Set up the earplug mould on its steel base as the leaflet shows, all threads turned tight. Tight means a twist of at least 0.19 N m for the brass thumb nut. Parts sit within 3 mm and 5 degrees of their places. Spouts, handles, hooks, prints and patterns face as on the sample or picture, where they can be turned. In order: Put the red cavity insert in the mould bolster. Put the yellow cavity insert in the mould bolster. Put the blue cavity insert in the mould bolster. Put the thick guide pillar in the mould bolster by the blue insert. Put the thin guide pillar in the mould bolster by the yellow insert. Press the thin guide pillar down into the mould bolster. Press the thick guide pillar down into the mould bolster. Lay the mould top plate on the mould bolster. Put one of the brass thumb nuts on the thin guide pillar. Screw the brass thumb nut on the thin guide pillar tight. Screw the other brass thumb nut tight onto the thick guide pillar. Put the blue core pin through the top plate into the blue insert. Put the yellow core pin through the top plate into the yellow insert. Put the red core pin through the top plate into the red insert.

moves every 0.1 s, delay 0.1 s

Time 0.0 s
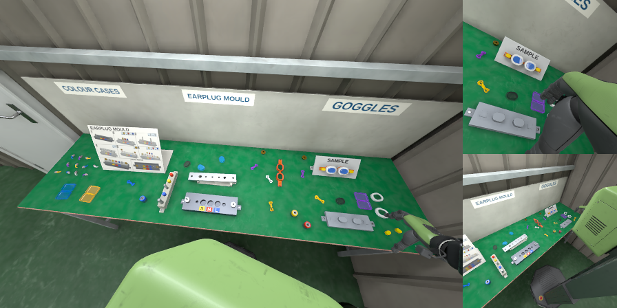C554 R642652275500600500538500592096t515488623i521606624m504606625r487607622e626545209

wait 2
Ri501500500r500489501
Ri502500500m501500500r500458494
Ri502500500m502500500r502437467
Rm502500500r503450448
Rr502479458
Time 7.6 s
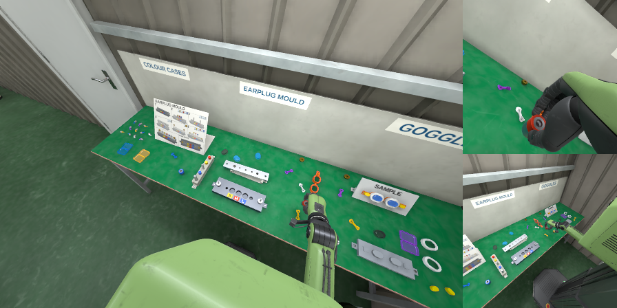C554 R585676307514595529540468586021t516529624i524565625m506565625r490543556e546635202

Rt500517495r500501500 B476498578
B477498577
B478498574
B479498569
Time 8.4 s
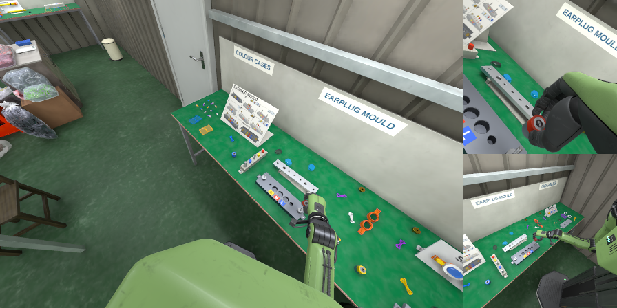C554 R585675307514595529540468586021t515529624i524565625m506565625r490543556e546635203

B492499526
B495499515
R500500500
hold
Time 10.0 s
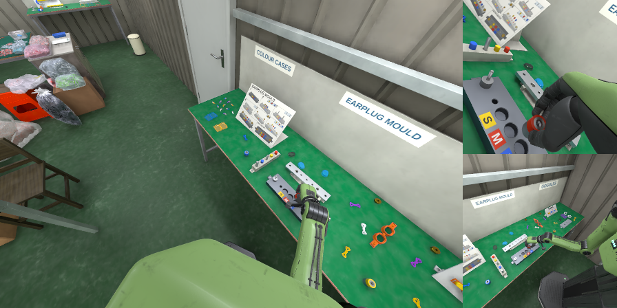C554 R581683320505599512539487591021t515529624i524565625m506565625r490543556e544637223

R497517510493498503500
R499512504497499501500
R499506500
hold
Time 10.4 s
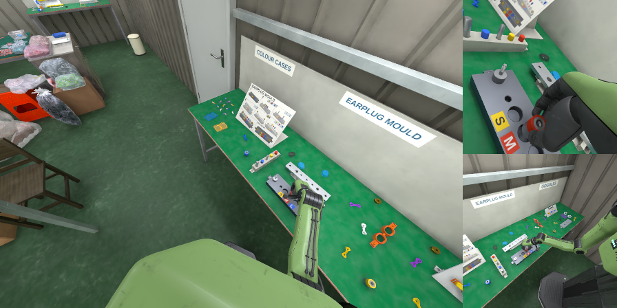C554 R579691324500600500537500593021t515529624i524565625m506565625r490543556e546636233

hold
R500500500
hold
R500501500
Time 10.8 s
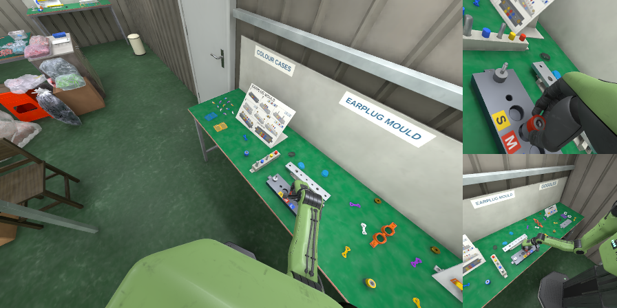C554 R579691325500600500536500593021t515529624i524565625m506565625r490543556e546636233

R501502500
R501503500501500500500
R500504500t503517495i498491497
R499505500
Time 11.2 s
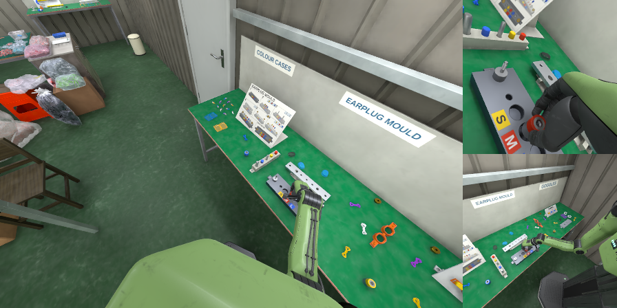C554 R579692325500600501537499593021t515529624i524565625m506565625r490543556e546636233

R500505500500500500500
R500504500
R500505500
R500505500
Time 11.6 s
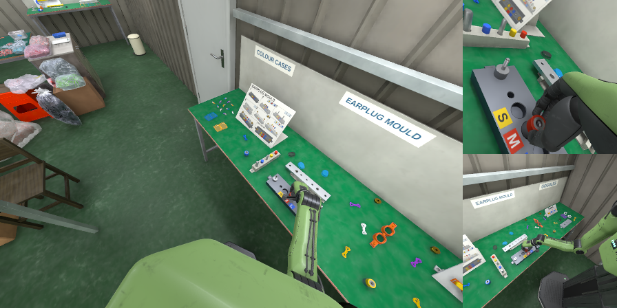C554 R579694325500600501537499593021t516529624i523565625m506565625r490543556e546636233

R500504500
R500504500
R500505500
R500504500
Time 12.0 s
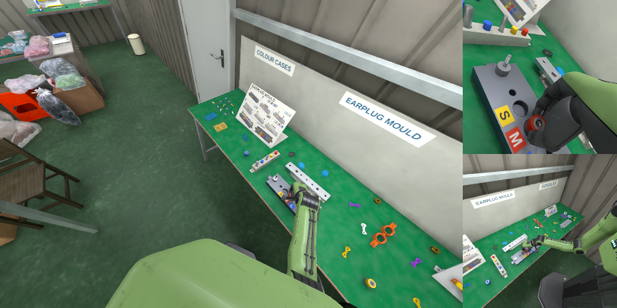C554 R579697325500600501537499593021t516529624i523565625m506565625r490543556e546636234

R500502500t501517495
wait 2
Rt500509498i499496499m500496499
Rt501500500i500500501m500500501
R500500500t500499500i500501500m500502500
R500499500t500498500i500502500m500503500
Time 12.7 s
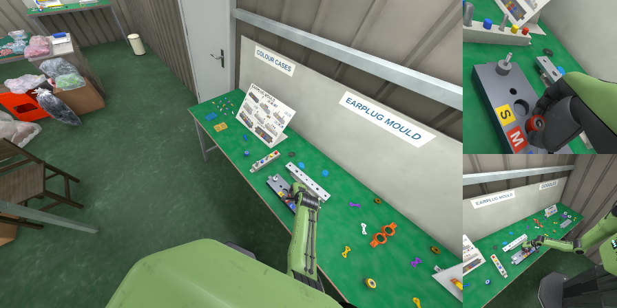C554 R579697325500600501537499593023t516528624i523566626m506565626r490543556e546636234

R500494500t500497499i500504499m500504499
R500488499501500499500t500495500i500505500m500504500r500499502
R502481497505501498500i500503500m500503500r500499505
R505476494509502496500t499497500r500499505
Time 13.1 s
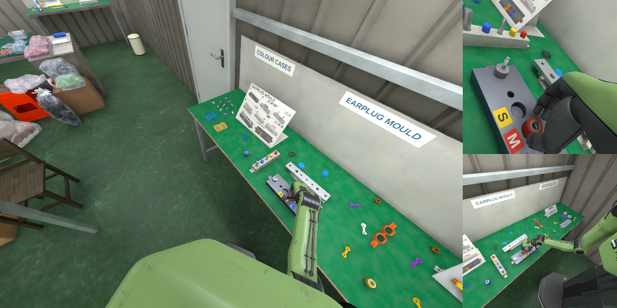C554 R579694324501600502537498593031t516524624i523570625m506570625r490543557e546636233

R512476488512504495500t499499500r500499505
R521479483515505494500i501501500r500499505
R528484478515505493500r500499504
R533489476513505494500m500501500r500499503
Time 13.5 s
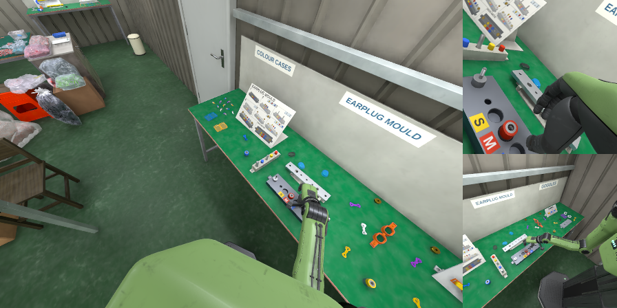C554 R586684320510597521541477588034t515522624i524571625m506571625r490541564e547637221

R535493476508505496500
R535496477503505498500
R527498483501504499500
R517500489
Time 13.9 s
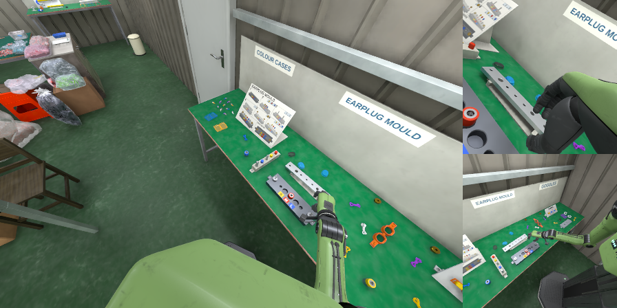C554 R601681310516594529546466582035t515522624i524572625m506572625r490540566e556635208

R508500495500501500500
hold
hold
hold
R501500500 B499500496
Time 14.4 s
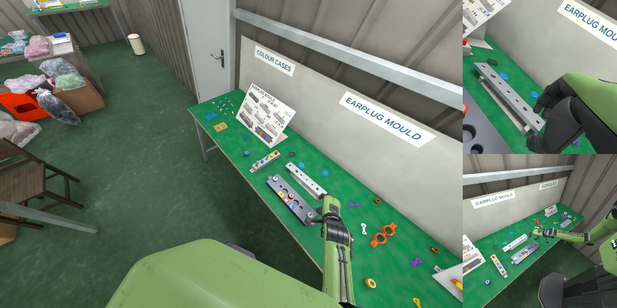C554 R604681308517594530547466581035t515522624i524572625m506572625r490540566e560634205

B495500483
B491500465
R500499498500500500500 B486501449
R500499497 B484501438
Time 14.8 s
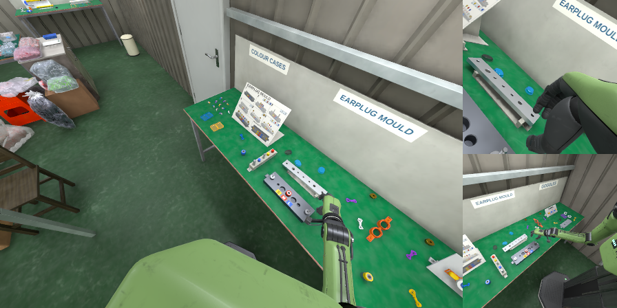C554 R604681308517594529547466582035t515522624i524572625m506572625r490540566e560634204

R500499498 B482501434
B483501437
B485501445
B489501457
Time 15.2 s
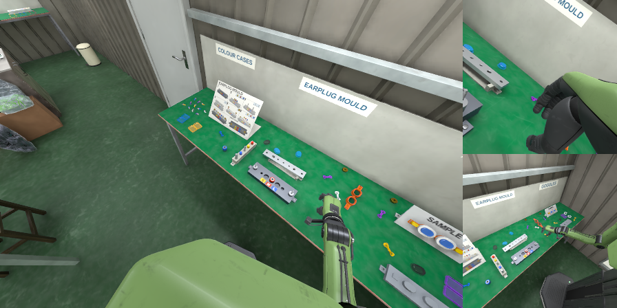C554 R604681308517594529547466581035t515522624i524572625m506572625r490540566e560634206

B493500475
hold
R500501503
hold
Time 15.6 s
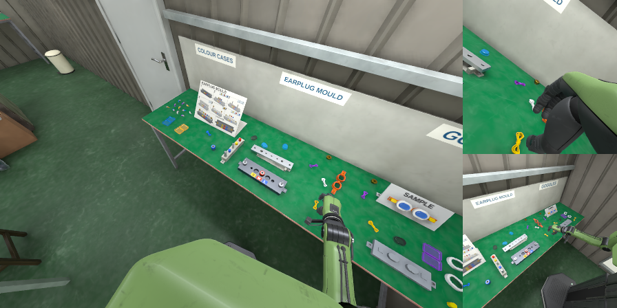C554 R604681308517594530547466581035t515522624i524572625m506572625r490540566e560634206

hold
R500499499
hold
hold
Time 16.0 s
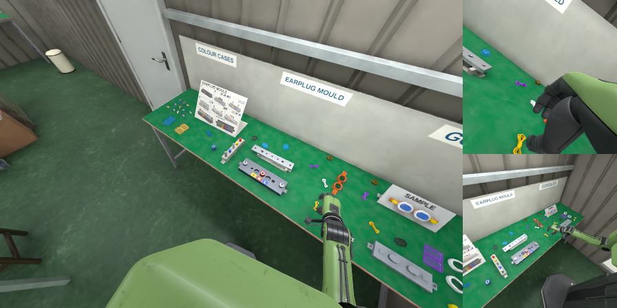C554 R604681308517594529547466581035t515522624i524572625m506572625r490540566e560634205

hold
R505501497500501500500t500499500i500501500m500501500
R511502492500502500500
R521503486498504501500
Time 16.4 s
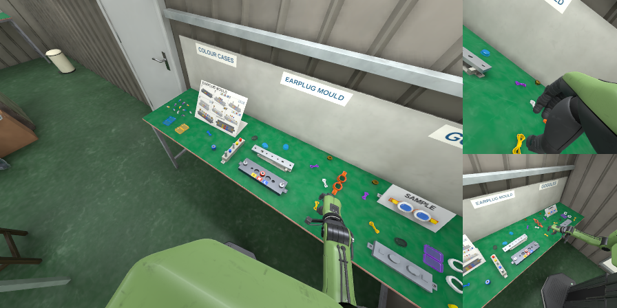C554 R605681308517594529547466581035t515522624i524572625m506572625r490540566e561633205

R529505482496507502500t500499500
R529506483494510505500
R525505486492513506500
R522505488491514507500
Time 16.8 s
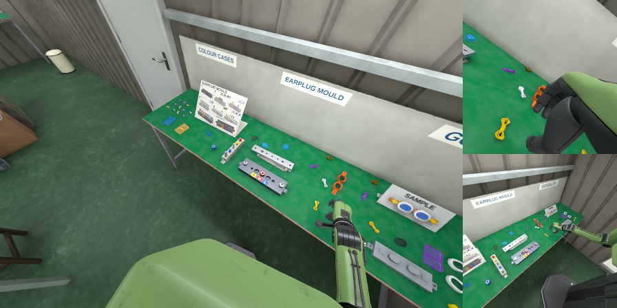C554 R615684301516596523557472578037t515521624i524573625m506573625r490540566e568631203

R521505488491515507500
R520506489492515507500
R518507490493515507500
R515508492495515507500
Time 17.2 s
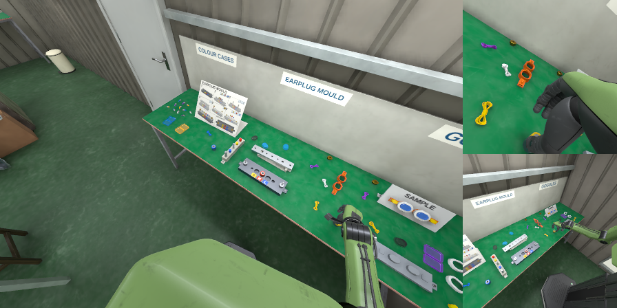C554 R624686295508599508574489566037t515521624i524573625m506573625r490540566e574630207

R513509494496513506500
R508511495497508504500
R504511497
hold
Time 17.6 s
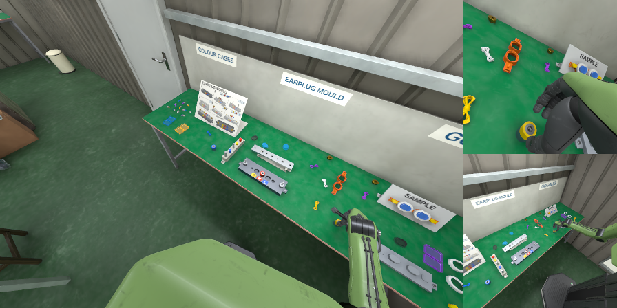C554 R628691292500600500586500552037t515521624i524573625m506573625r490540566e576629212

R501501500
hold
hold
R501502500
R502505501
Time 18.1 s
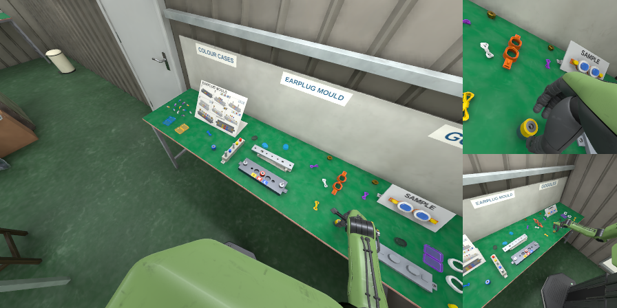C554 R629692292500600500586500552037t515521624i524573625m506573625r490540566e576629213

R503509502499499500500
R503512502499498500500
R502514501500498500500
R501514500500498500500t500504500i500496500m500496500
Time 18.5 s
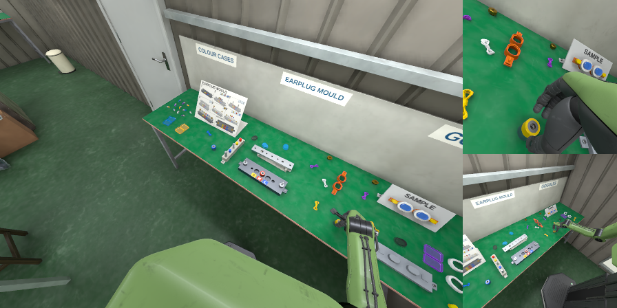C554 R630696292500600499585500553037t515521624i524573625m506573625r490540566e576629215

R500511500t500510500i500490500m500495500
R500507500500499500500i500495500m500495500
Rt500504500i500495500m500495500
Rt500498500i499500500m500495500
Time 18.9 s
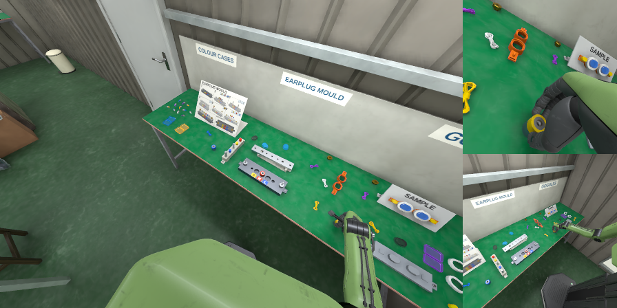C554 R630701293500600499584500555024t515528624i524566625m506568625r490540566e576630217

Rt500503499i499497499m500498499
Rt501512497i499495498m500497498r500500498
Rt501515497i499494499m500496498r500500497
R499494500501499499500t501513497
